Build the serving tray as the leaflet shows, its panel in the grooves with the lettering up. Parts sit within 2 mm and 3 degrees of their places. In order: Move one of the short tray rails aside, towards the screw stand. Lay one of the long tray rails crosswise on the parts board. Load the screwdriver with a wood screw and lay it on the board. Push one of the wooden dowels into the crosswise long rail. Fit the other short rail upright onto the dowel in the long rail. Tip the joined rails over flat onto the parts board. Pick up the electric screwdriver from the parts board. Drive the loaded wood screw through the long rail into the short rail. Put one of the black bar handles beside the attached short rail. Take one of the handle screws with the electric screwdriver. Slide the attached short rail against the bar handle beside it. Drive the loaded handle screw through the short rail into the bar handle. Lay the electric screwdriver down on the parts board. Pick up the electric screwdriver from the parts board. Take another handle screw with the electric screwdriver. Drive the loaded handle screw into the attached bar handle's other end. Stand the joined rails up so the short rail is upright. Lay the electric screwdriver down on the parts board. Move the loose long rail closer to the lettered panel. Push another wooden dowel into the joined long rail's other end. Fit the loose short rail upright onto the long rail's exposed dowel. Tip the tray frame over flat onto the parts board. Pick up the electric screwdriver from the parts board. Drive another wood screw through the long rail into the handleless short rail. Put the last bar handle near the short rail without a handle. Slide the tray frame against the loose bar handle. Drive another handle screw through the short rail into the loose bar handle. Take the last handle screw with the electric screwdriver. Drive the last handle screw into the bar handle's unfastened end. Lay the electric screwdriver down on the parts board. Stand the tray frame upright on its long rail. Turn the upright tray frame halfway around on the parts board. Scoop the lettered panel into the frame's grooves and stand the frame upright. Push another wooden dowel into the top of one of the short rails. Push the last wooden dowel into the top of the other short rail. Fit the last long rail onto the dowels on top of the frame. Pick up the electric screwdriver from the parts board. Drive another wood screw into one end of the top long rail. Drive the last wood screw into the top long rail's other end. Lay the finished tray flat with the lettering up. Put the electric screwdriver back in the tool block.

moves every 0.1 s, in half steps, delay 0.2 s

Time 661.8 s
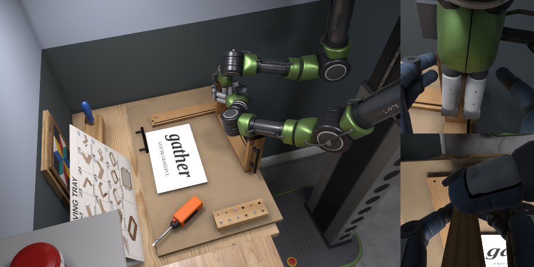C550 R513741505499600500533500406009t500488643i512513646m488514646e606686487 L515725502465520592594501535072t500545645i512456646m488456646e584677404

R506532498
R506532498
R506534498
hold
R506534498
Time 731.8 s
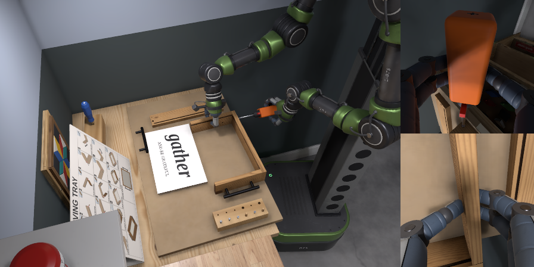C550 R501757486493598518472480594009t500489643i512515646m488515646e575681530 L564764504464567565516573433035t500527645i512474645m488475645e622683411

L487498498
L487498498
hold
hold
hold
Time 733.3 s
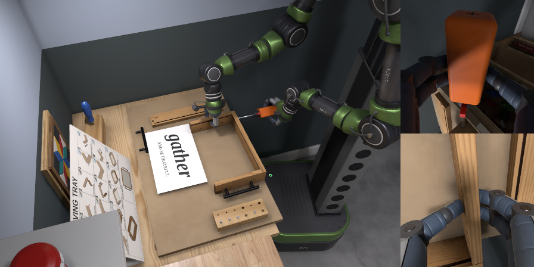C550 R501757486493598518472480594009t500489643i512515646m488515646e575681530 L564764504464567565516573433035t500527645i512474645m488475645e622683411

hold
L487498498
hold
hold
R517524507
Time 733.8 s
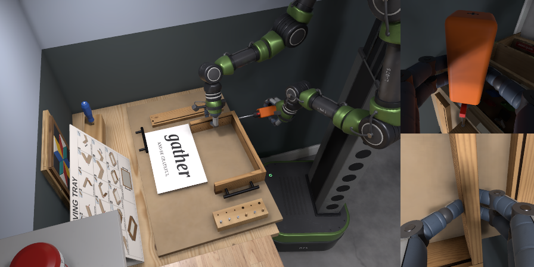C550 R501757486493598518472481594009t500489643i512515646m488515646e575681530 L564764504464567565516573433035t500527645i512475645m488475645e622683411

hold
hold
hold
hold
hold
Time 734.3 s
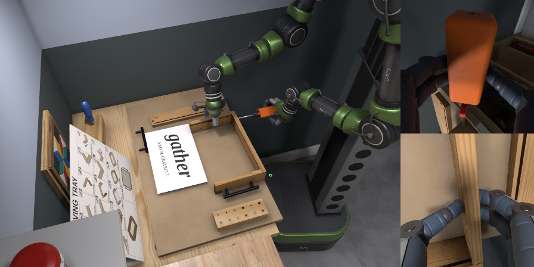C550 R501757486493598518472480594009t500489643i512515646m488515646e575681530 L564764504464567565516573433035t500527645i512475645m488475645e622683411

hold
hold
L487498500
L487498498
hold
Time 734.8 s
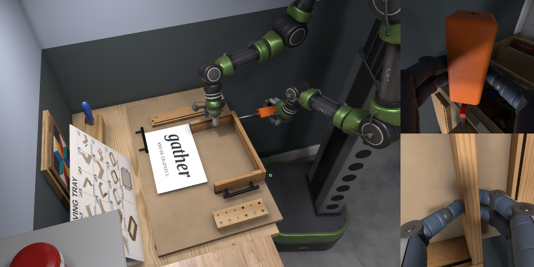C550 R501757486493598518472480594009t500489642i512515646m488515646e575681530 L563764504464567565516573433035t500527645i512475645m488475645e622683411

L487498498
hold
hold
L485498499
hold
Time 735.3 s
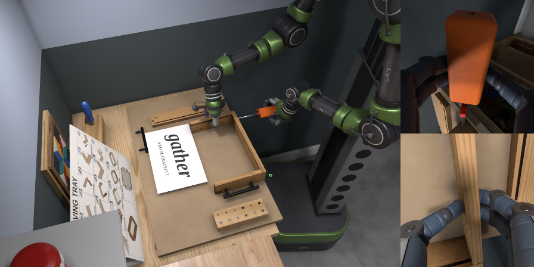C550 R501757486493598518472480594009t500489642i512515646m488515646e575681530 L563764504464567565516573433035t500527645i512475645m488475645e622683411

hold
L487498500
hold
hold
hold
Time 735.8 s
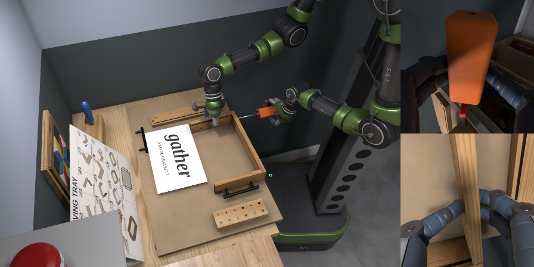C550 R501757486493598518472481594009t500489642i512515646m488515646e575681530 L563764504464567565516573433035t500527645i512475645m488475645e622683411

hold
hold
hold
hold
L487498498
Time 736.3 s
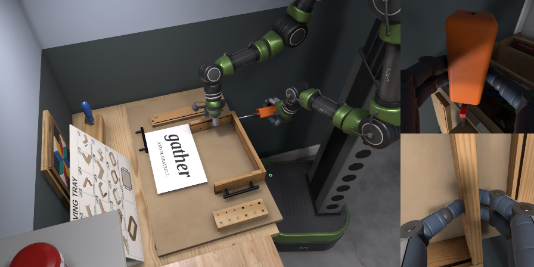C550 R501757486493598518472480594009t500489642i512515646m488515646e575681530 L563764504464567565516573433035t500527645i512475645m488475645e622683411

hold
hold
hold
hold
hold
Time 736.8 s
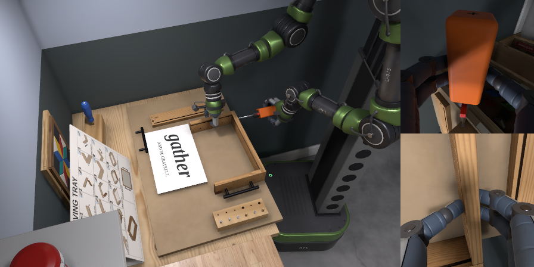C550 R501757486492598518472480594009t500489642i512515646m488515646e575681530 L563764504464567565516573433035t500527645i512475645m488475645e622683411

R518522508 L487498498
hold
hold
R518524508
hold
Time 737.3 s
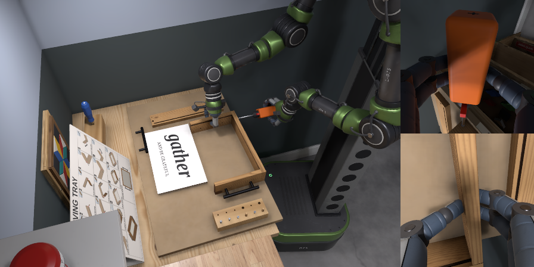C550 R501757486492598518472480594009t500489642i512515646m488515646e575681530 L563764504464567565516573433035t500527645i512475645m488475645e622683411

hold
hold
hold
hold
L485498499
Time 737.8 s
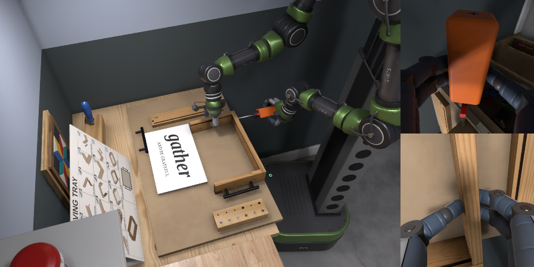C550 R501757486492598518472481594009t500489642i512515646m488515646e575681530 L563764504464567565516573433035t500527645i512475645m488475645e622683411

hold
L487498500
hold
hold
L485498499
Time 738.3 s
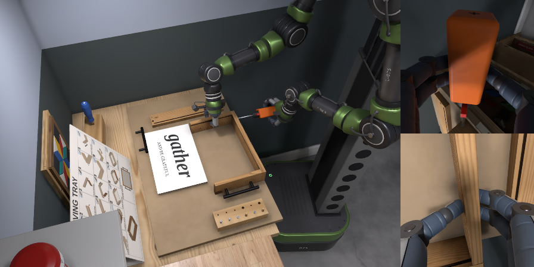C550 R501757486492598518472480594009t500489642i512515646m488515646e575681530 L563764504464567565516573433035t500528645i512475645m488475645e622683411

hold
hold
L487498500
hold
hold
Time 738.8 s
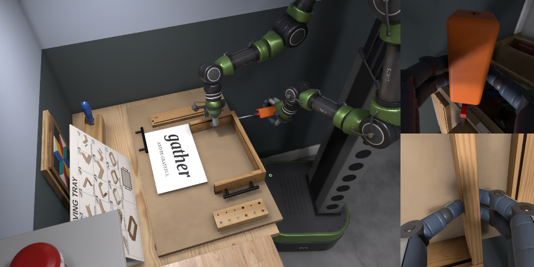C550 R501757486492598518472481594009t500489642i512515646m488515646e575681530 L563764504464567565516573433035t500528645i512475645m488475645e623683411

hold
R520518508 L499498503
R520514508 L513498506
L529498511
L546496515
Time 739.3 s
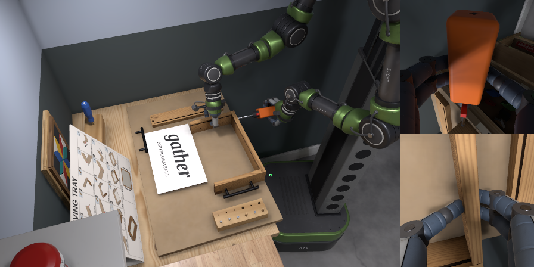C550 R501757486493598518472480594009t500489643i512515646m488515646e575681530 L563764504464567565516573433035t500528645i512475645m488475645e622683411

L555494517
Rt500524486i500477490m500477490 L552494515
Rt500509496i500492497m500492497 L535496509
R517514507t500499500i500501500m500501500 L519496506
Rt500498500i500502500m500502500
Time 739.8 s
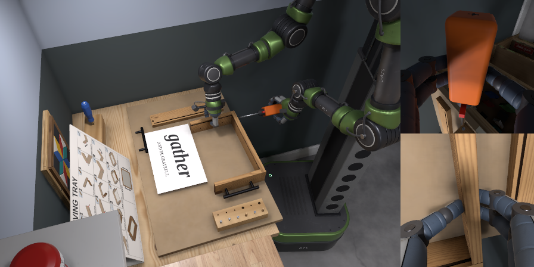C550 R501757486493598518472480594009t500489643i512515646m488515646e576681530 L571763507463568563516572432035t500527644i512474646m488475645e618683408

Rt500497500i500502500m500502500
Rt500496500i500503500m500503500
Rt500491501i500506500m500506500
Rt500490502 L502500499
hold
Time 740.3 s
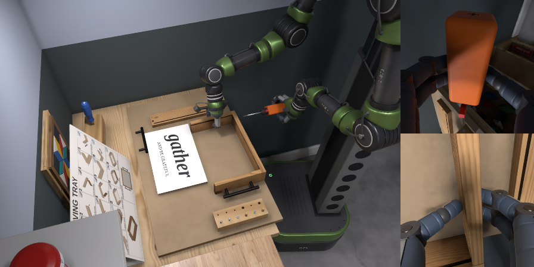C550 R503759487495598518471481594020t500483643i512520646m488520646e577682530 L573763507463568564516572432035t500527644i512474646m488475645e617683407

hold
Rt500498501
hold
hold
hold
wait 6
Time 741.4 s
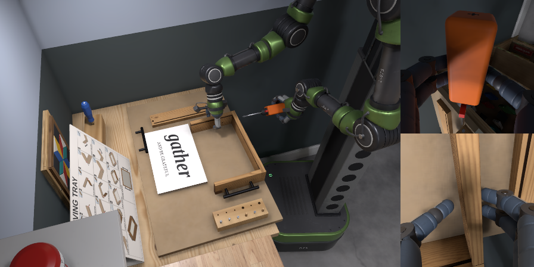C550 R503759487495598518471481594032t500475645i512524646m488524646e576681530 L573763507463568564516572432036t500527644i512475646m488474645e617683407

Lt500463482i500529489m500529489
hold
L503498501
L505498502
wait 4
R503480497
R504460494
R505440490
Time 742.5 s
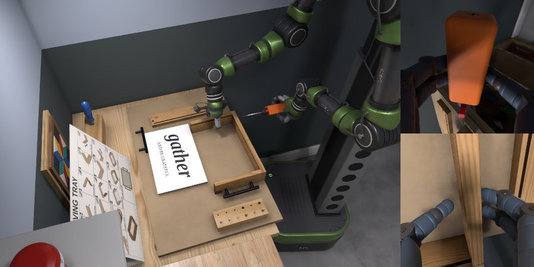C550 R503759487495598518471481594032t500475645i512524646m488524646e577681530 L573763507463568564516572432036t500527644i512475646m488474645e617683407

R507432489
R507434489
R505446490
R504466494
hold
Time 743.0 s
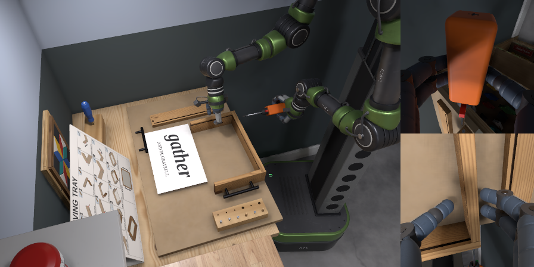C550 R504746485495598518471481594032t500475645i512524646m488524646e578682531 L573763507463568564516572432036t500527644i512475646m488474645e617683407

hold
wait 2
Rt500498501i500503501m500503501
Rt500486504i500515504m500515504
Rt500471504i500529504m500529504
Rt500461501i500541500m500543500
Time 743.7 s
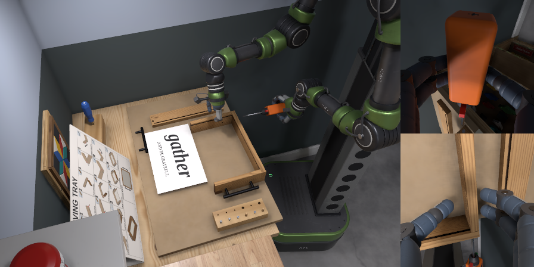C550 R504744484495598518471481594034t500474646i512525647m488525647e578682530 L573763507463568564516572432036t500527644i512475646m488474645e617683407

Rt500465497i500537496m500534497
Rt500476496m500524496
Ri500512497m500511497
Rt500495498
hold
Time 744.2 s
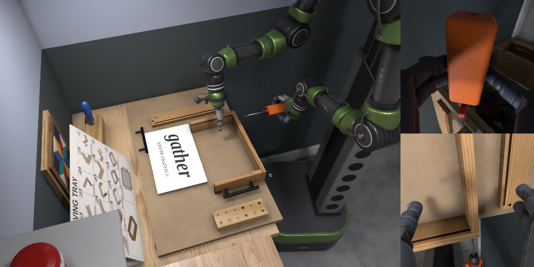C550 R504745484495598518471481594126t500426646i512572647m488572647e578682530 L573763507463568564516572432036t500527644i512475646m488474645e617683407

R495498510496498501500t500508499i500490500m500492499 L510488499499502503500
R487496528491496503500t500512500i500487501m500488500 L525472499496504506500
R476494551483492506500t500512500i500488500m500489500 L538450499491508512500
R463492575474486509500t500512500i500489500m500489500 L541430502487510517500
R455490588468484511500t500511500i500489500m500489500 L535424502488512519500
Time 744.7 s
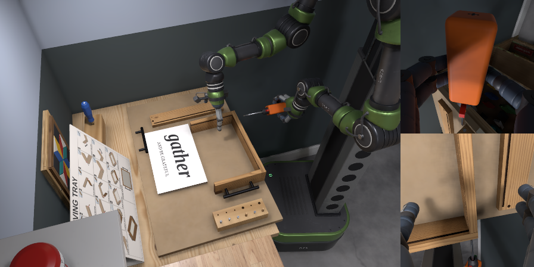C550 R502744486494599516470483594113t500434646i512564647m488564647e579683532 L575761507463568563514571431036t500527644i512475646m488474645e616682405

R453490595466482512500t500511500i500489500m500489500 L522428503489510517500
R458492585470484511500t500511500i500489500m500489500 L511446502494508513500
R467492567476488509500t500511497i500489497m500489498 L505468502
R478494546485492505500t500511492i500489492m500489493
R488496526493496505500t500512487i500488487m500488488
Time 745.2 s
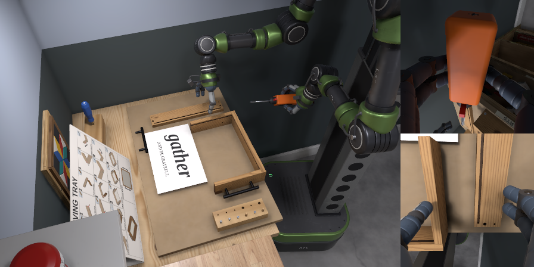C550 R493743504486599491460502591077t500453645i512546646m488547647e578683540 L580747507460568561501567425036t500527644i512474646m488474645e611682402

Rt500505493i500495493m500495493
Rt500505493i500496493m500496493
R502498499500500500500t500503500i500499500m500499500
Rt500510497i500493498m500493498
Rt500503499i500498499m500498499 B500500501
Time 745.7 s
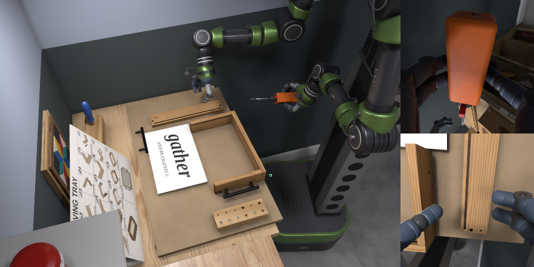C550 R491742507484598488458505591054t500464634i512535635m488535636e578683541 L580747507460568561500567426036t500527644i512474646m488474645e611682402

Rt500507497i500494498m500494498 B502499507
Rt500495500i500503500m500503500 B505498520
Rt500495500i500503500m500502499 Lt500463483i500530488m500530488 B508496535
L500498500 B511494548
Ri500502499 B514493559
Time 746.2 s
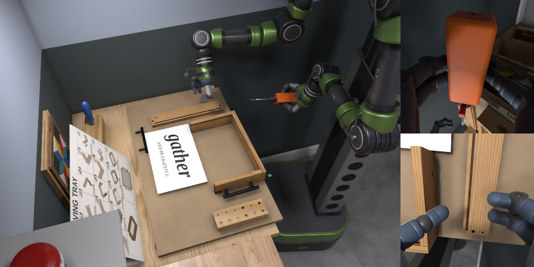C550 R488742501485598487453505588048t500467632i512532634m488533635e573683539 L578747506456568559504567426036t500527645i512475646m488474645e614682402

Rm500501499 B517493568
B519492574
R502500499 B519492576
B518492576
B517493573
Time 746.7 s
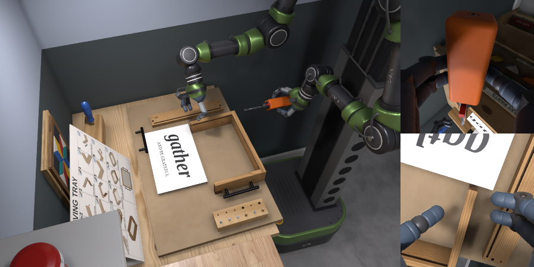C550 R481742474488598484435505576052t500465632i512534633m488534633e554683528 L567747498445568548520567428036t500527645i512475646m488475645e627682405

B516493567
B514494558
B511494546
B508496533
B504498518
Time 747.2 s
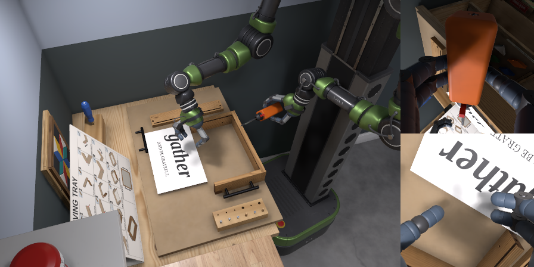C550 R481742440493598481418505557052t500465632i512534633m488534633e539683514 L558747485434568533538567436035t500527645i512475646m488475645e638682410

hold
hold
hold
hold
hold
